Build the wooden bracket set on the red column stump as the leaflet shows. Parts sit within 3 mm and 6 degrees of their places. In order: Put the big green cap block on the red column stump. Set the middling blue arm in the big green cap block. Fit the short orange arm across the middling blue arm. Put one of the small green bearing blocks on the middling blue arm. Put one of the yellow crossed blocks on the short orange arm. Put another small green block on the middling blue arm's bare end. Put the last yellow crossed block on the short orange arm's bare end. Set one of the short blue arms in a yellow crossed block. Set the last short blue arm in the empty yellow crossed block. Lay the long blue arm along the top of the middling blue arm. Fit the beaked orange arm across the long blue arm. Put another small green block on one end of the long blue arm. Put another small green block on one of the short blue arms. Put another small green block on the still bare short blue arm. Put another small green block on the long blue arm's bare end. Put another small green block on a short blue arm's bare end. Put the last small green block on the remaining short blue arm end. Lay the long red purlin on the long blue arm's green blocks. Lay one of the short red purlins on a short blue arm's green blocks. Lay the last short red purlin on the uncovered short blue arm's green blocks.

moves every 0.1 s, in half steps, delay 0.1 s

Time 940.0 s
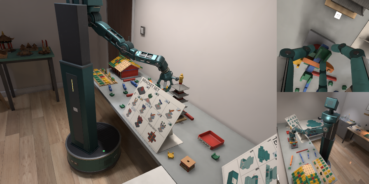C527 R558650555499600499407499464048t500468652i528516653m472516653e484579579

Rt500499500
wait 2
R500478500
R498460501
R493456504500498500500
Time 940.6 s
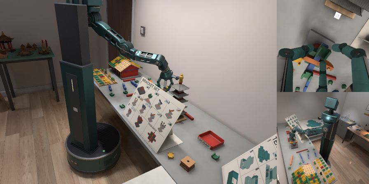C527 R558646555499600499407499464051t500466653i529517653m471517653e484580579

R489462512501496502500
R481470522501490502500
R468480535502484499500
R449494558502476499500
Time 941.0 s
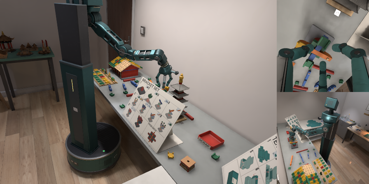C527 R555639559499600499409499459051t500466653i529517653m471517653e481585581

R431506577503466501500
R422512588503460501500
R418514593503458501500
R418516593503458501500
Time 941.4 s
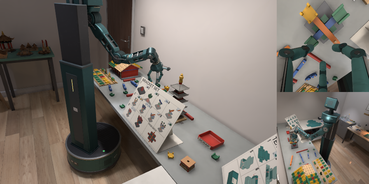C527 R540640575501600501423501437051t500466653i529517653m471517653e470600588

R418516593504458499500
R418514593504458499500
R418514593503458501500
R418516593503458501500
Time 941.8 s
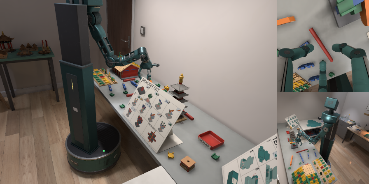C527 R521643596501600502446502416051t500466653i529517653m471517653e456611598

R416516594504458499500
R417516596506458494500
R418516593504458492500
R418516593506458494500
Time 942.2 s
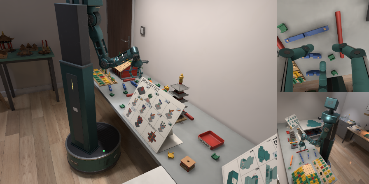C527 R503646616504600505475505403051t500466653i529517653m471517653e441618607

R418516593505460497500
R425518586502462499500
R434524575501466502500
R460534548501478504500
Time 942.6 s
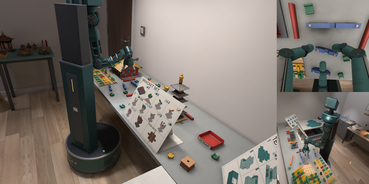C527 R488649633505600507502507400051t500466653i529517653m471517653e425621612

R484540520499492506500
R496526505501498504500
hold
hold
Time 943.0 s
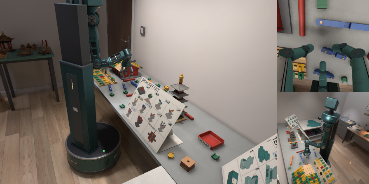C527 R482656640501600507512507401051t500466653i529517653m471517653e421621612

R500500500 B499500499
B493500492
B481500478
R499500496 B467501462
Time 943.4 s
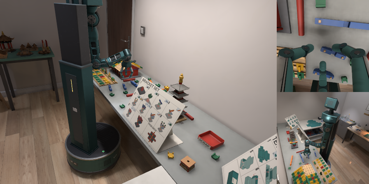C527 R482657638501600507510507401051t500466653i529517653m471517653e421621611

B455502449
B446503440
B441503435
B439504433
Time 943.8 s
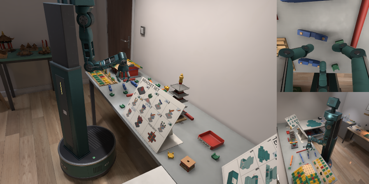C527 R476656607502600507494507400051t500466653i529517653m471517653e413621594

R500500503 B440504433
B445503439
B453503449
B464502459
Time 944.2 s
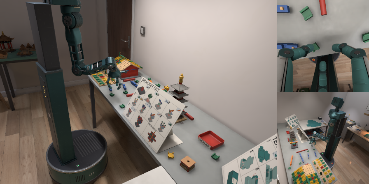C527 R462656573504600507475507404051t500466653i529517653m471517653e397621572

B476501474
B490501490
R505502508 B499501495
B502501491
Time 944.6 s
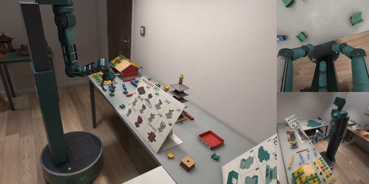C527 R455656562505600506468508406051t500466653i529517653m471517653e389621564

R502502501499500502500 B501501481
B500501472
R498498496 B499501465
B500501459
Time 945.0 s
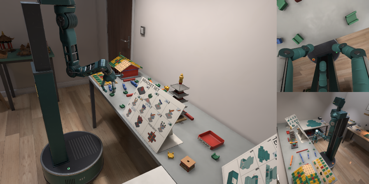C527 R456656558504600505462507408051t500466653i529517653m471517653e390621563

B501501453
B501501447
B500501441
R499500497 B500501436
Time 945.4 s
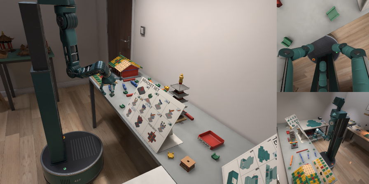C527 R456656547505600505451507413051t500466653i529517653m471517653e391621560

B501501431
B501501427
B501501423
B501501421
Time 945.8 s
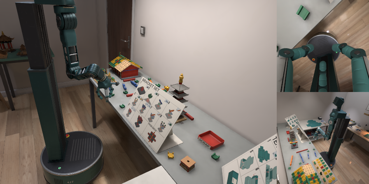C527 R452656526506600504432507427051t500466653i529517653m471517653e392621556

B502501419
B502501418
B501501417
B501501417
